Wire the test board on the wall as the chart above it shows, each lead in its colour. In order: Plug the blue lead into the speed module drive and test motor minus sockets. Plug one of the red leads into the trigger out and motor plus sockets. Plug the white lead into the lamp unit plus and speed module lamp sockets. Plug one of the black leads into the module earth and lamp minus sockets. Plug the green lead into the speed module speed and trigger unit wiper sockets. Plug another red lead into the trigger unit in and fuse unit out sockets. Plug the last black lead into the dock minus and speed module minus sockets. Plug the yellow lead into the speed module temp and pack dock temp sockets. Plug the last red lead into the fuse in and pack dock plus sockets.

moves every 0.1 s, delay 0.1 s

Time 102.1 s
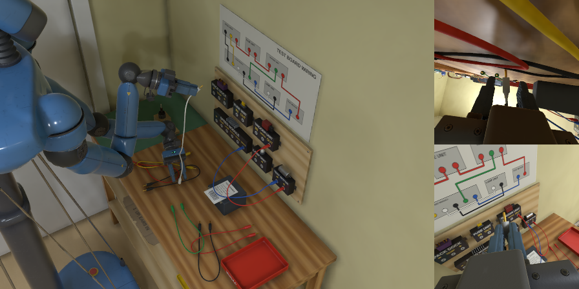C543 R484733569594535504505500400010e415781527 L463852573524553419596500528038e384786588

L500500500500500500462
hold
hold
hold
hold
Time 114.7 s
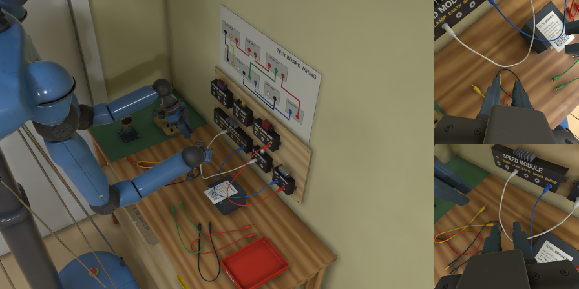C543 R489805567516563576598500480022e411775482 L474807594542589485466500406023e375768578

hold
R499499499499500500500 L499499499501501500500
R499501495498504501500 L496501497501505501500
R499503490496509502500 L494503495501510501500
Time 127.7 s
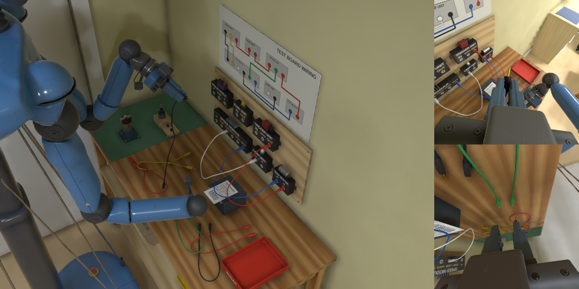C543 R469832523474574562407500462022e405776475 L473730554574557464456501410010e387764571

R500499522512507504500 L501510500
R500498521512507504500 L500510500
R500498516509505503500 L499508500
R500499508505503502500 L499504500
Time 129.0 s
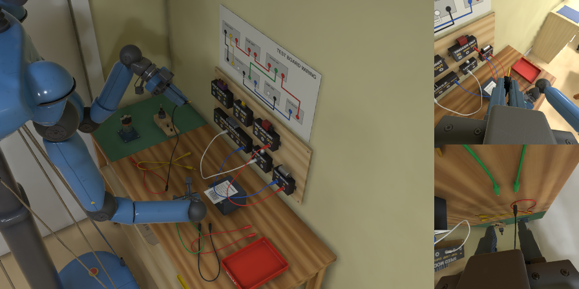C543 R464838539469557576408500462037e410775477 L473735554574557464456501410010e383766571

R479525531502490501500
R481518528501494500500
R483511525500497500500
R486507521500499500500
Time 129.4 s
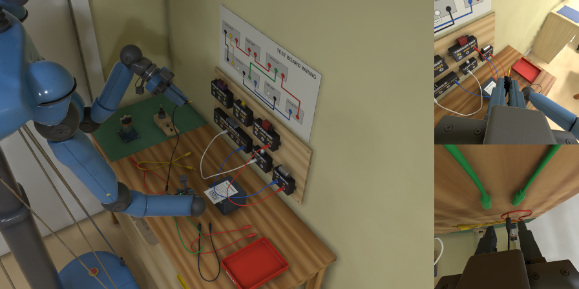C543 R456849553457555572414500449037e420773484 L474735555574557464456500410010e383766571

R488505518
R491504513
R495502509
R498501505
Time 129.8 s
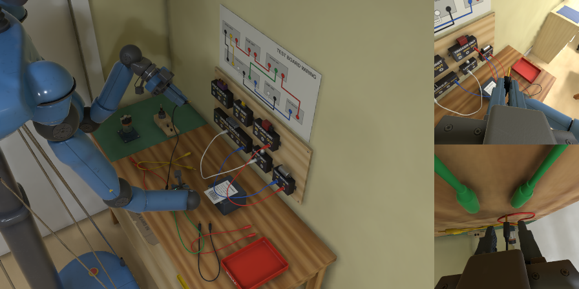C543 R450852561456555571415499448037e420772487 L473735554574557464456501410010e383766571

hold
hold
R500499499
hold
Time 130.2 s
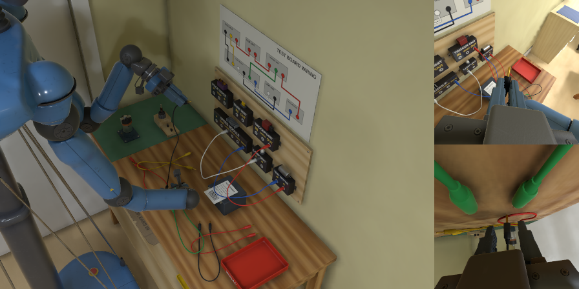C543 R450852562456555571415500448037e420772488 L473735554574557464456500410010e383766571

R500500500500500500463
R500500500
hold
hold
hold
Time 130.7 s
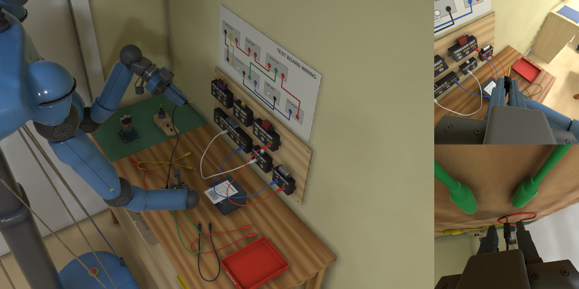C543 R450852562456555571415500448025e420772488 L473735554574557464456500410010e383766571

hold
R500498500 L500501501500500501500
R500487500 L502505506501496502500
R500475500 L504509510502493503500
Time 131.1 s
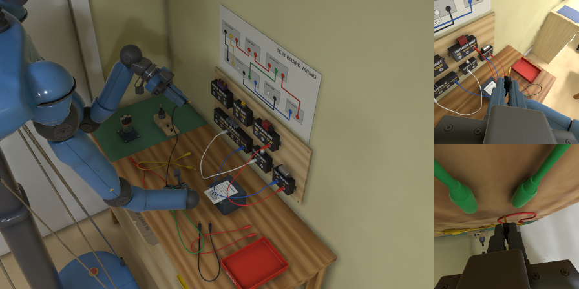C543 R450852562456555571415500448010e420772488 L473735555573558464456500410010e383766571

R499463500 L503509508501494503500
R499455500499499499500 L501506506501496502500
R500455498497496498500 L500503503
R501461497494492496500
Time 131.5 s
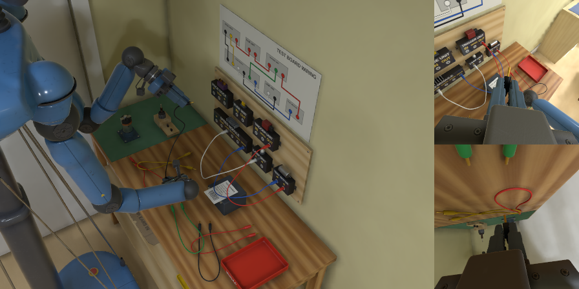C543 R450840562457556571415500448010e411775483 L475739558574561471463500407010e383766570

R502474497491490493500
R503486496489489492500
R504493495489488491500
R504496495490488490500
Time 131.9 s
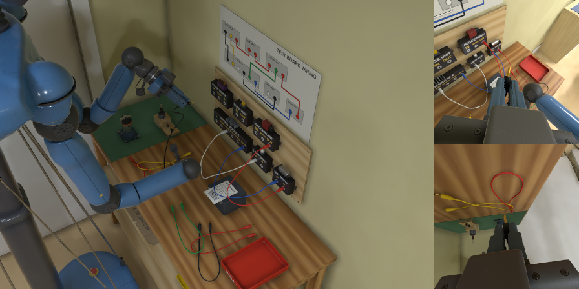C543 R451825560454569556423500437010e412774484 L475739558574561472464501407010e382766570

R504496494490488490500
R504496494490488489500
R504495495491488489500
R505495495492488488500
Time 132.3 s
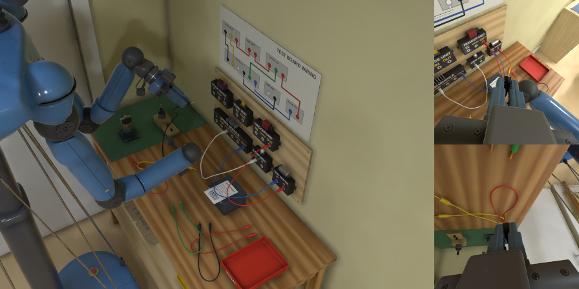C543 R452823558456581538434500425010e414773488 L475739558574561472464501407010e383766570

R505496495492488488500
R505496495492488488500
R506495495493488487500
R506494496494488487500
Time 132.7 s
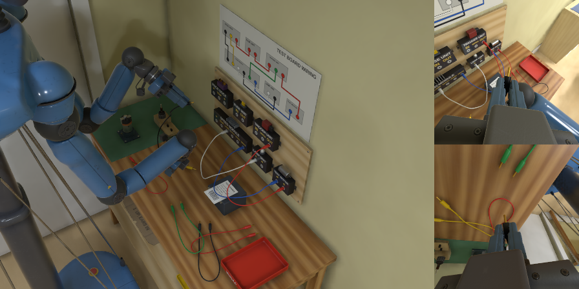C543 R455821555468593518451500413010e415773491 L475739558574561472464501407010e383766570

R506494496494488487500
R506495496495489486500
R506495496496489486500
R506494496496488486500
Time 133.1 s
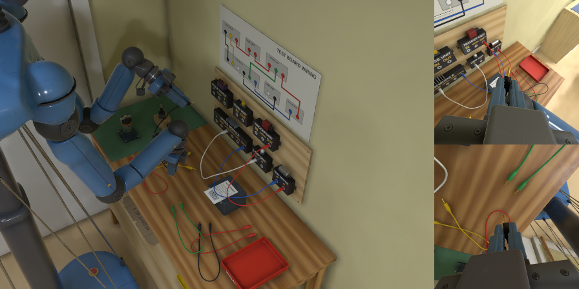C543 R457819554483598506465500406010e413773492 L475739558574561472464501407010e383766570

R507493497497488486500
R508492497498488486500
R510487495498488486500
R514480493499488486500
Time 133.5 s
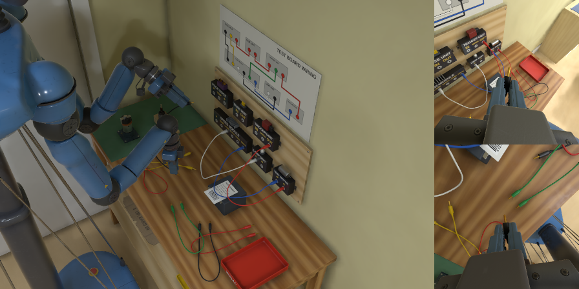C543 R461816552507600499485500401010e409774490 L475739558574561472464501407010e383766570

R519471490500487487500
R522463488500486487500
R524459487500486487500
R526457487501487487500
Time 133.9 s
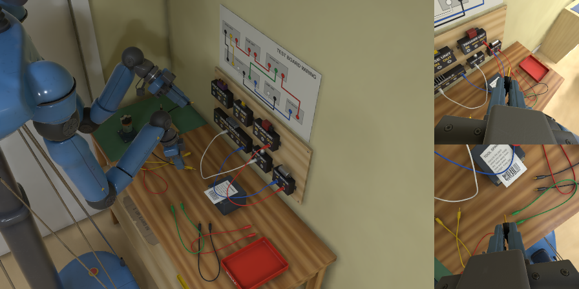C543 R469804548527596502505500400010e407775487 L475739558574561472464501407010e382766570

R527456486502487488500
R526456487503486488500
R525456488503486487500
R525456488504487488500
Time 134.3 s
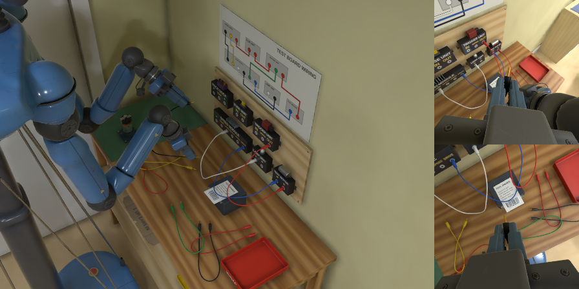C543 R480784542543589512526500403010e408775486 L475739558574561472464501407010e382766570

R525455488505487488500
R524456488505487489500
R520463490504488491500
R515472493504491493500
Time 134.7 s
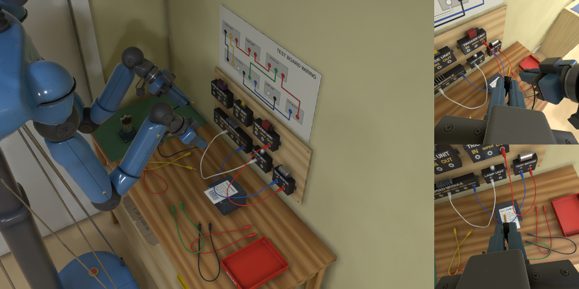C543 R491765536554579528545500411010e413774486 L475739558574561472464501407010e382766570

R508485496503496496500
R502494499501499498500
hold
hold
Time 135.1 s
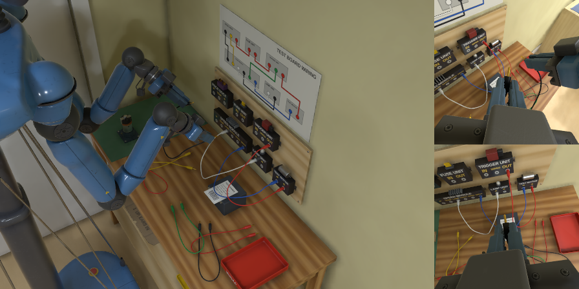C543 R495757534557574535553500415010e416773486 L475739558574561472464501407010e383766570

hold
R500501500 L500500500
R500504500e500504500 L500503500e500503500
R500509500e500509500 L500509500e501509500
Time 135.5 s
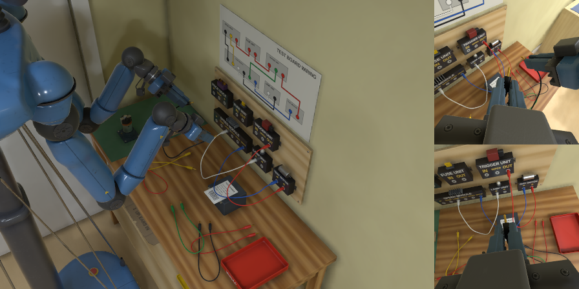C543 R495757534557574535553500415010e416773486 L475739558574561472464501407010e382766570

R500515500e501515500 L500515500e501515500
R500519500e500519500 L500519500e500519500
R500523500e498521499 L500523500e498522500
R500526500e496522498 L500526500e496523499
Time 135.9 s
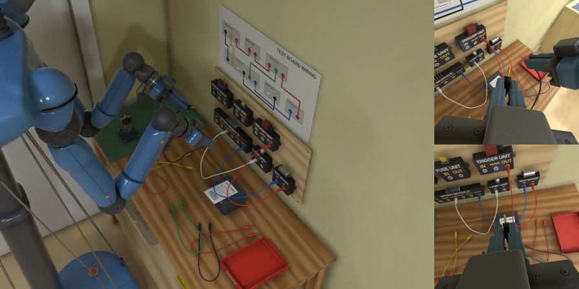C543 R495764534557574535552500415010e415779485 L475745558574561472464501407010e382772570

R500523499e498521499 L500523500e498522500
R499520499e500520500 L499519500e501520500
R499519500e501520500 L499519500e501520500
R500520500e500520500 L500520500e500520500
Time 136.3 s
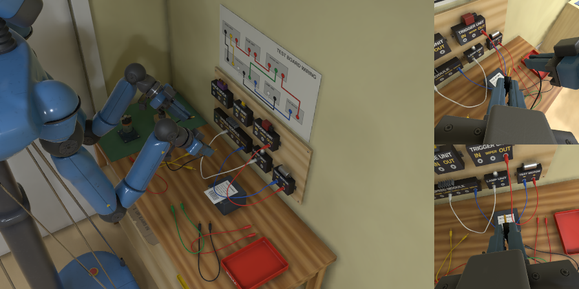C543 R495774534557574535552500415010e414789485 L475756558574561472464501407010e381782570

R500519500e501520501 L500519500e501519500
R500519500e501520501 L500519500e501520500
R500520500e501520500 L500520500e500520500
R500520500e500520500 L500520500e500520500
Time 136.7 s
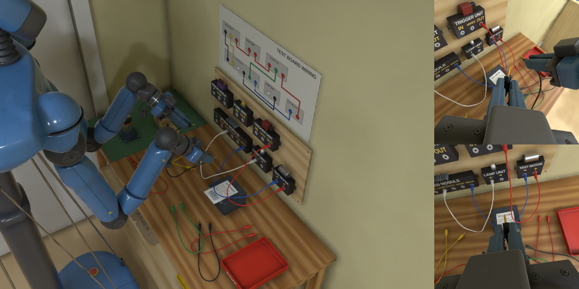C543 R495783534557574535552500415010e415798485 L475765558574561472464501407010e381791570

R499520500e500520500 L499520500e500520500
R499519500e500520500 L499519500e501520500
R500520500e500520500 L500520500e500520500
R500520500e500520500 L500520500e500520500
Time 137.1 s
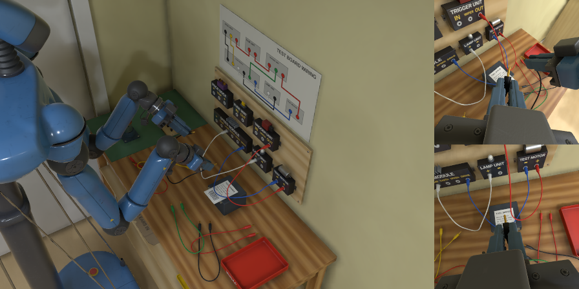C543 R495792534557574535552500415010e414807485 L475774558574561472464501407010e381800570

R500520500e501520500 L500520499e500520500
R500519500e501520501 L500519499e501520500
R500517500e502520501 L500517500e503519500
R500513500e505519503 L500513500e505518501
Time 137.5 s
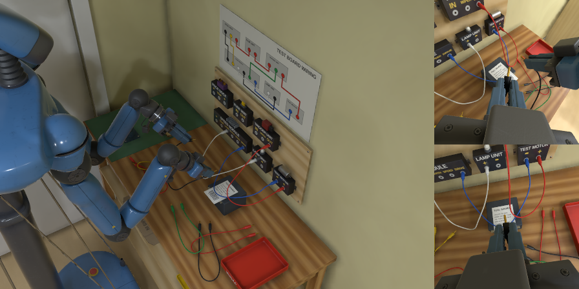C543 R495801534557574535552500415010e415816485 L475783558574561472464501407010e381809570

R500508500e504513502 L499508500e504512500
hold
L500501500
hold
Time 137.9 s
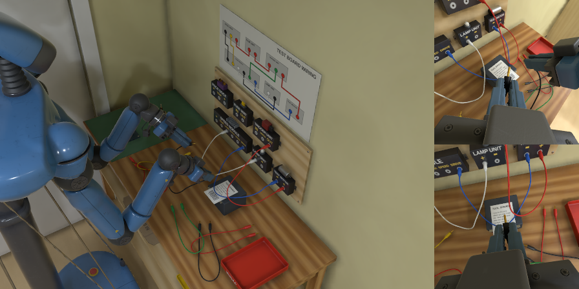C543 R495805534557574535552500415010e416821486 L475787558574561472464501407010e383814570

R499501500
hold
R500503500 L500501501500499501500
R499514501 L502505506500495503500
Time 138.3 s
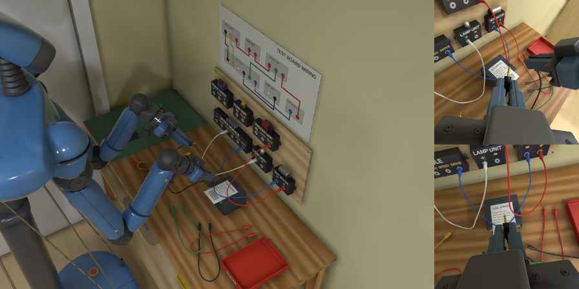C543 R495805534557574535552500415010e416821486 L475787558574561472464501407010e383814570

R499526502 L504509512500492504500
R501536505500500501500 L506513517501488506500
R506539508 L507516521502485507500
R516533514 L508518523502484508500
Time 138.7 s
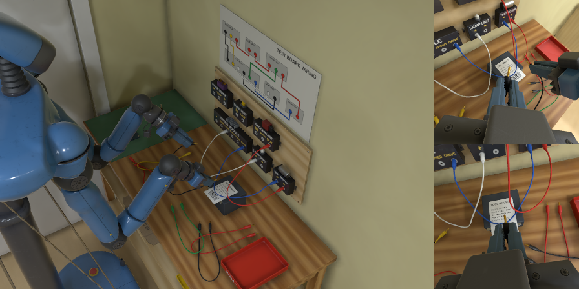C543 R495815535557575535552500415010e410823482 L477791563573566481475499403010e383813570

R525522518 L508518523501485508500
R531511521 L507518522500485508500
R533503522 L507519523500484508500
R534499522 L507520522500484508500
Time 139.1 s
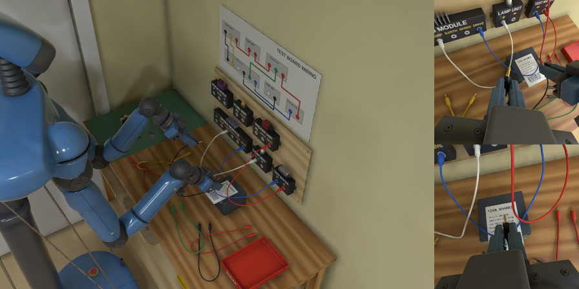C543 R505826542556575535552500415010e413822485 L480799573566575498498499400010e386812570

R533499521 L506521521499484508500
R533499521 L506523521499484508500
R533498521 L506525521498485508500
R534498522 L506528521498485508500
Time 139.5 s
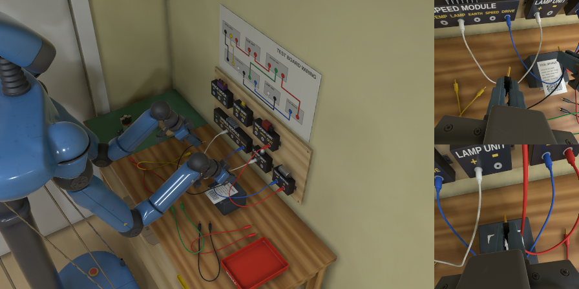C543 R520827552556575535552500415010e426817493 L484808583555583513523500403010e389810570

R533499521 L507530522497485508500
R528499518 L512529523497486507500
R522499514 L517526525497487505500
R513499508 L523519524498491503500
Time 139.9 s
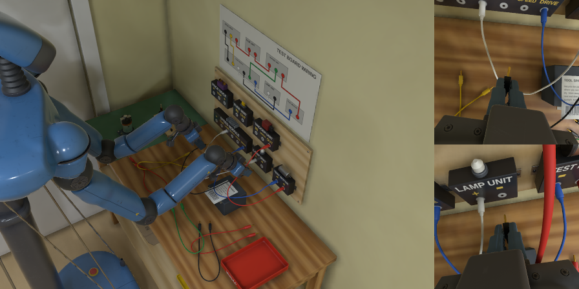C543 R534826560556575535552500415010e438810500 L488821592541589520544500410010e394807572

L529510524499495502500
R500499500 L532503522
L532500520
L527499517
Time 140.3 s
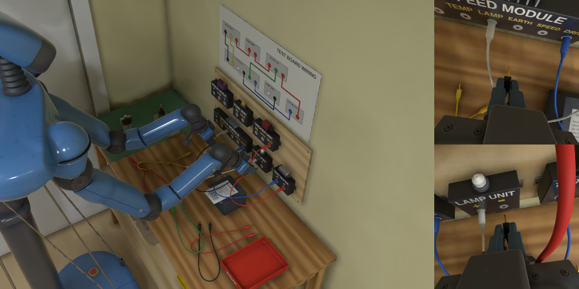C543 R538826563557575535552500415010e440808501 L500827603535591522553500415010e404798577

L520498512
L511498506
hold
hold
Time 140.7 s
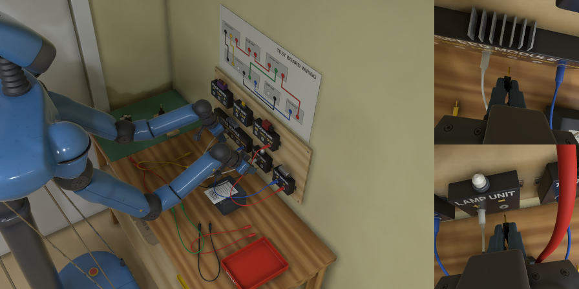C543 R538826563557575535552500415010e440808502 L509827608535591522552500415010e411789580

hold
R503499501 L503499502
R506498502 L506499503
R507498503 L507498504
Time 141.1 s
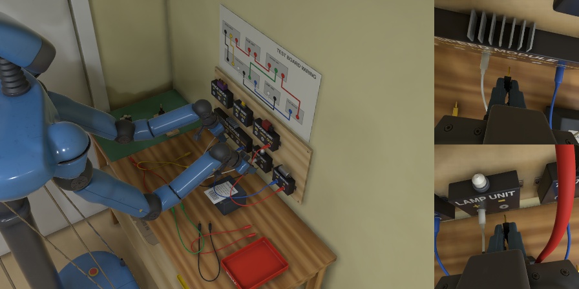C543 R538826563557575535552500415010e441808502 L509827608536591522552500415010e411789580

R507499503 L506499503
R506499503 L505499503
R505499503 L504500503
R504499503 L504499503
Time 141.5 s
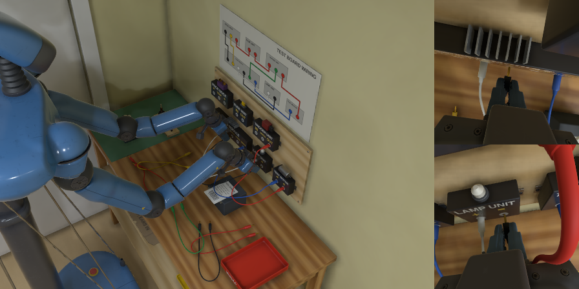C543 R541826564556575535552500415010e443806503 L512827610536591522552500415010e414785581

R505499503 L504499503
L503500503
hold
hold
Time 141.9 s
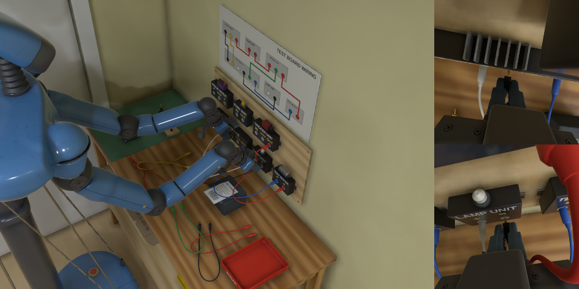C543 R542826565556575535553500415010e444804504 L514827611535591521552500415010e415783582

hold
R504499502 L503500503
R507499504 L506500504
R509500505 L508500506
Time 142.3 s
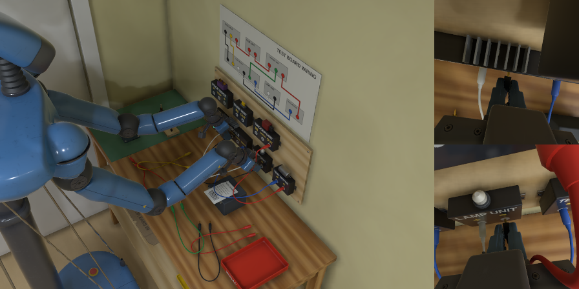C543 R543826565556575535553500415010e445804504 L514827611535591521552500415010e416782582

R510500506 L510500507
R512500507 L511500507
R513500507 L510500507
R511500506 L510500507
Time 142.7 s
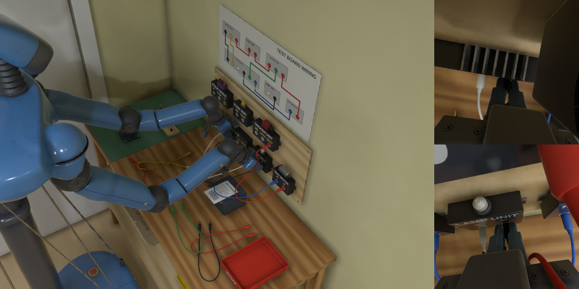C543 R544826566555576535553500415010e447802505 L516827612534592521552500415010e419777583

hold
R511500506
hold
L509500506
R508500504 L506500504
